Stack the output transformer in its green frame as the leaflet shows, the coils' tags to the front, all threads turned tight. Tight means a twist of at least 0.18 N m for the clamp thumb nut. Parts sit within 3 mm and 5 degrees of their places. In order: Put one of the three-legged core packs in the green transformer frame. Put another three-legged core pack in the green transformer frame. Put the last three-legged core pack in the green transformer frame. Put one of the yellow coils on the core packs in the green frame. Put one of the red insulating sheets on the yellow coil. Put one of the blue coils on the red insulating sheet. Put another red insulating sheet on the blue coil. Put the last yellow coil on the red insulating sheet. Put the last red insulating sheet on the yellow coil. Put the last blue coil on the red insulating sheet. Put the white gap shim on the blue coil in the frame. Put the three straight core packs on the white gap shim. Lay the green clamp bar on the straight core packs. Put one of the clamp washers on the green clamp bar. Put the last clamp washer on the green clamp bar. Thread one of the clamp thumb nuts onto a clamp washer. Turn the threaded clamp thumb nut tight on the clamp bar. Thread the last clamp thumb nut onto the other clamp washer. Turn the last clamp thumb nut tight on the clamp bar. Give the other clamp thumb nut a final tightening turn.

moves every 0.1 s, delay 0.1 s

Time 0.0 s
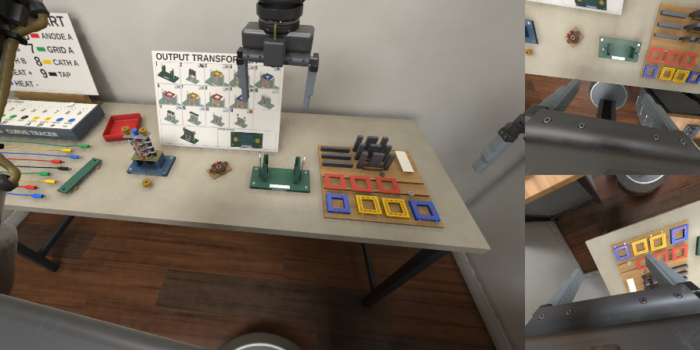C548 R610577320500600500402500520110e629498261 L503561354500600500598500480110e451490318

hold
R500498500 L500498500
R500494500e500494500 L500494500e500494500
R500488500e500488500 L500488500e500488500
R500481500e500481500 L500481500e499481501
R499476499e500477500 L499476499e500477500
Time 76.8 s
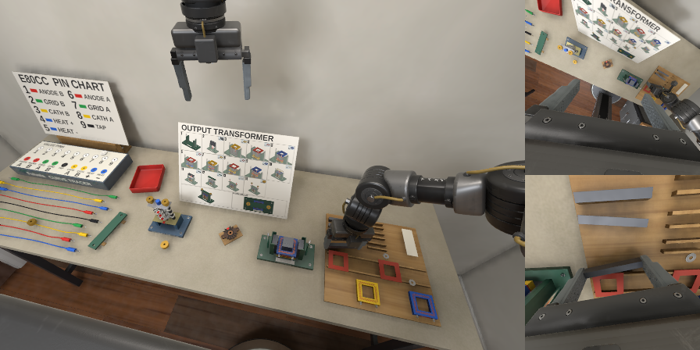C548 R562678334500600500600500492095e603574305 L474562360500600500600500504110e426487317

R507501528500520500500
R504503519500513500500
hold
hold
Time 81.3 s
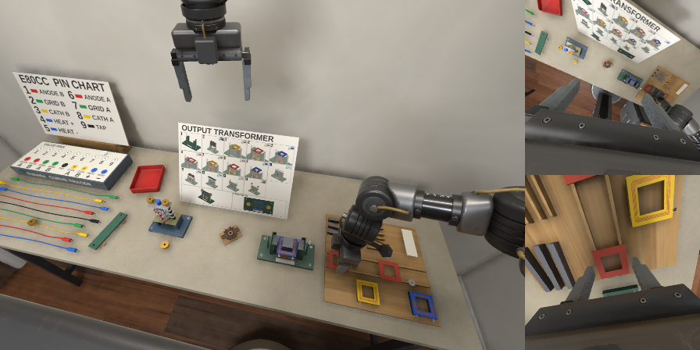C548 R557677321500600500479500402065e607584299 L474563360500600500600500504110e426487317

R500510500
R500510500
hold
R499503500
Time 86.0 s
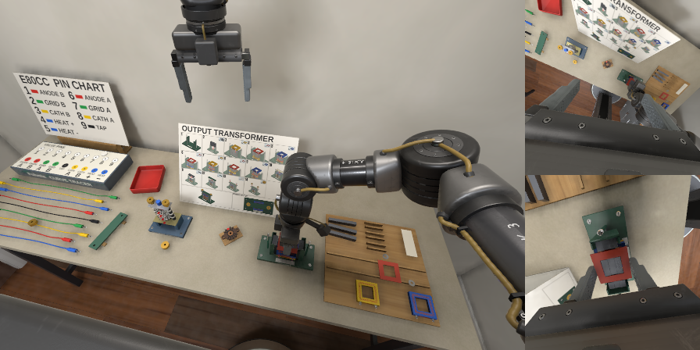C548 R517666329500600500479500402059e568569315 L474563360500600500600500504110e426487318

R500499501
R499499501
R499500500
R499500499
R500500498
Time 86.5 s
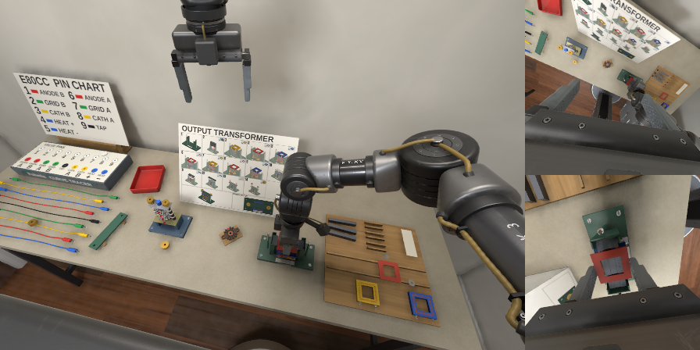C548 R516666330500600500479500402059e568568315 L474563360500600500600500504110e426487318

R501500499
hold
R501501500
R500502500
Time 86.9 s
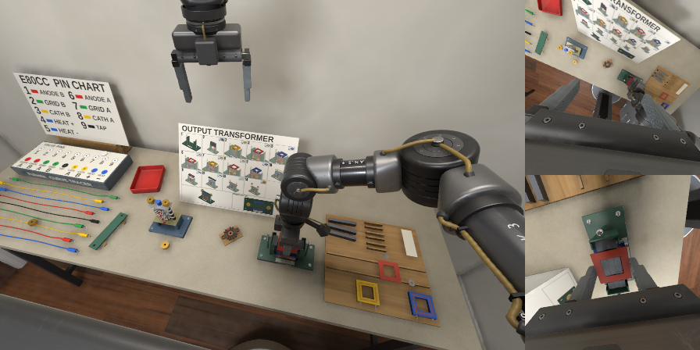C548 R517666329500600500479500402059e568569315 L474563360500600500600500504110e426487318

hold
hold
hold
R499506500
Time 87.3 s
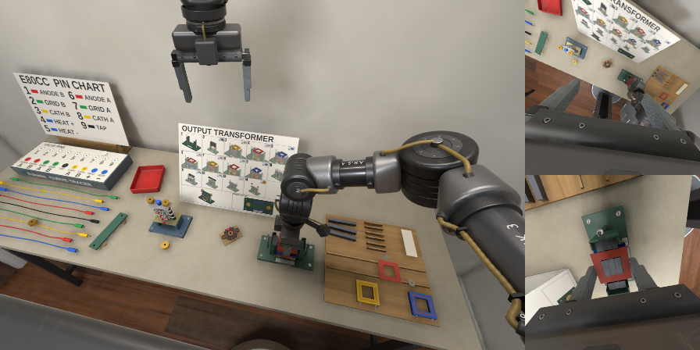C548 R517667329500600500479500402059e568569315 L474563360500600500600500504110e426487318

R499512500
R500515500
R500513500500500500510
R500508500500500500507
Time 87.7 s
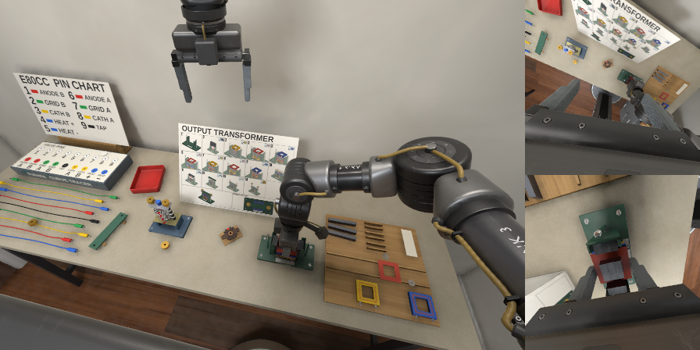C548 R517672330500600500479500402061e567572314 L474563360500600500600500504110e426487318

R500504499
hold
hold
hold
R501484500e503487503
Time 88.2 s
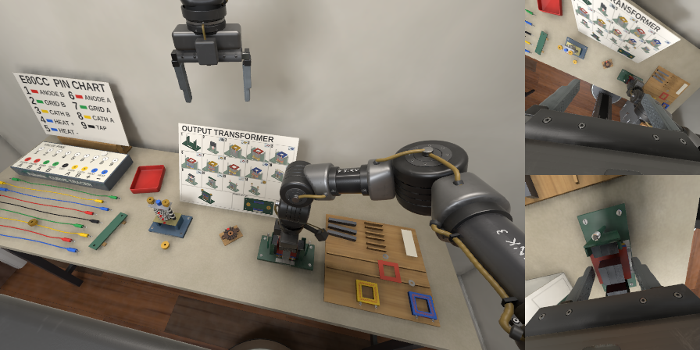C548 R517673329500600500479500402066e567573314 L474563360500600500600500504110e426487318

R504469498e507477505
R515459492e521468504
R528460484e535471500
R541467478500500500500e545475496
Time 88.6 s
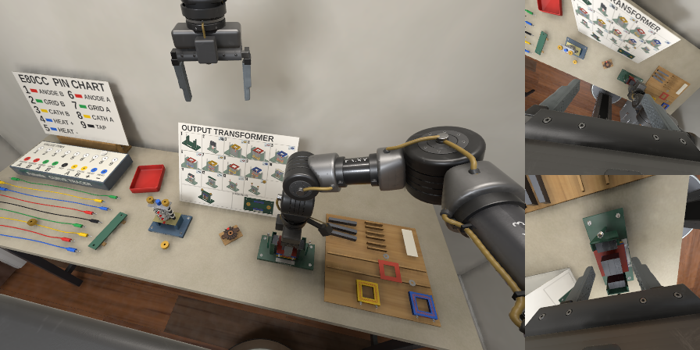C548 R520661328500600500479500402066e575562315 L474562360500600500600500504110e427487317

R547478474
R550492473
R550504473
R550516473
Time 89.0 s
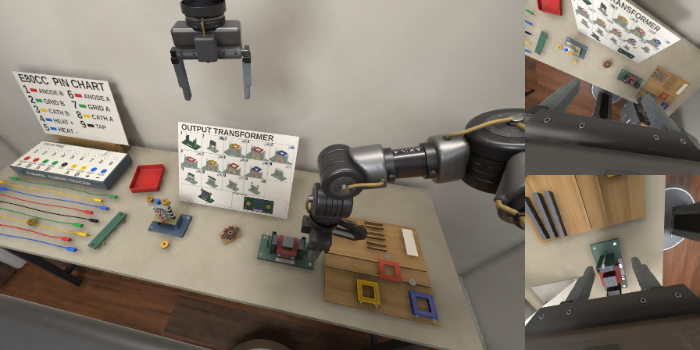C548 R537653318500600500480500402066e593558311 L474562360500600500600500504110e426487317

R550524472
R550529473e544518475
R549532473
R549533473
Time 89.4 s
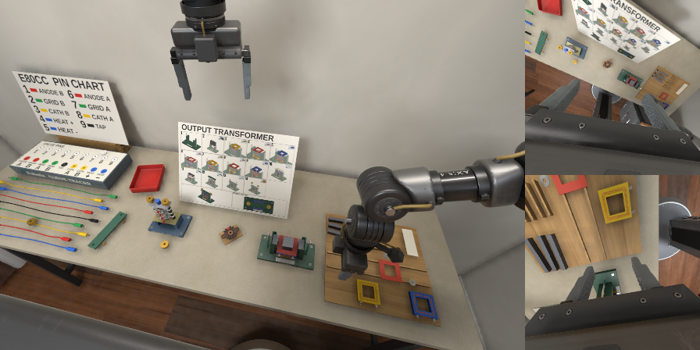C548 R556662308500600500480500402066e611565301 L474562360500600500600500504110e426487317

R545533474
R535528481
R522523488
R510514495
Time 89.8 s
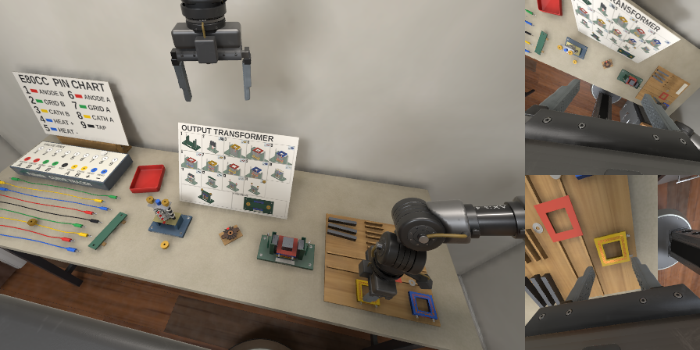C548 R572674299500600500480500402066e623573291 L474562360500600500600500504110e426487317

hold
hold
hold
hold
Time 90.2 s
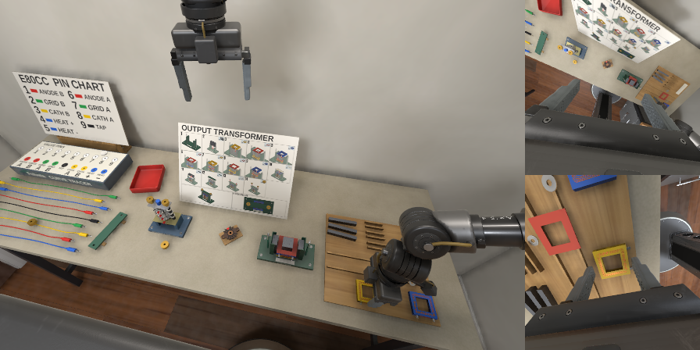C548 R573677298500600500480500402066e624574289 L474562360500600500600500504110e427487317

R500503500
R499507500
R499512500
R500513500
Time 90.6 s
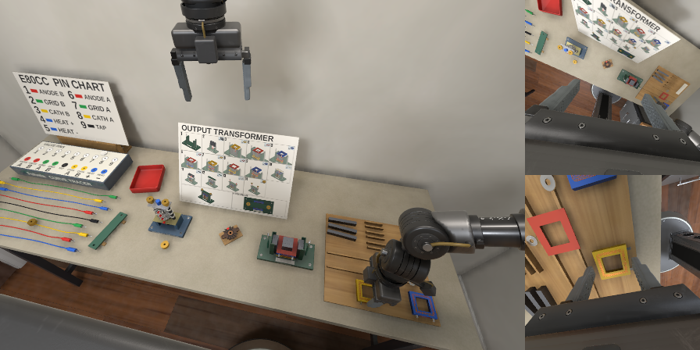C548 R573679298500600500479500402066e624576290 L474562360500600500600500504110e426487317

R500510500
hold
hold
R500500499500500500482
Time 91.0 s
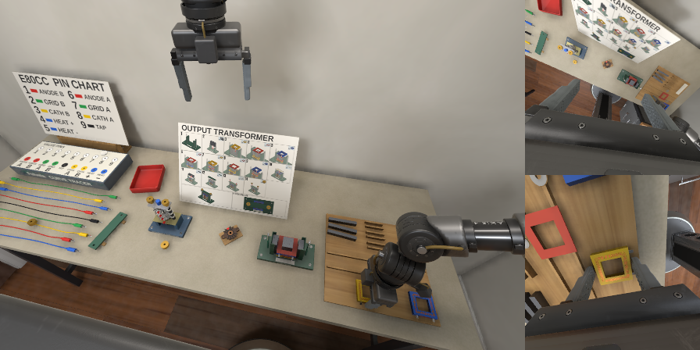C548 R573682298500600500480500402066e623578289 L474562360500600500600500504110e426487317

hold
hold
hold
hold
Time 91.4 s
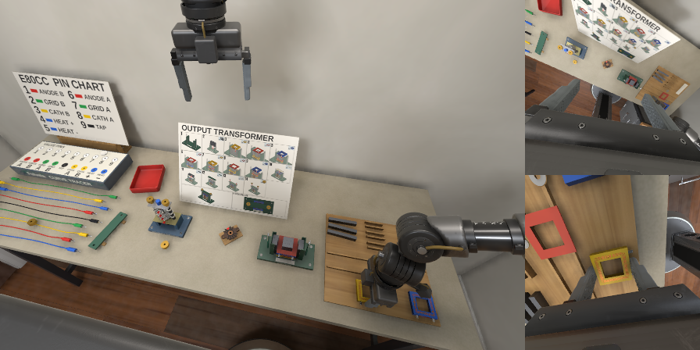C548 R573682298500600500480500402059e623578289 L474562360500600500600500504110e426487317

hold
R494487503e495489508
R486473508
R472462516
R460460521
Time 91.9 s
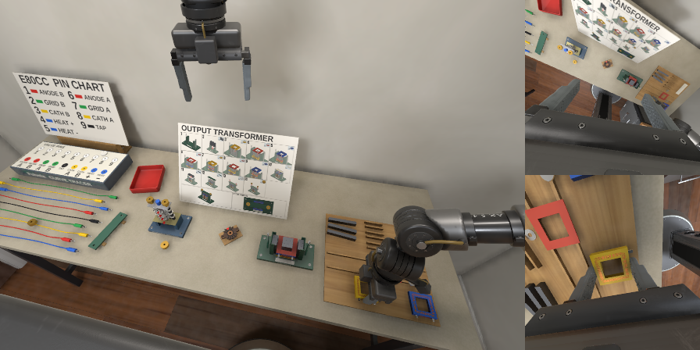C548 R568674301500600500480500402059e620572294 L474563360500600500600500504110e426487317

R452458526
R450459527
R450463527e452473530
R451467526e451475526
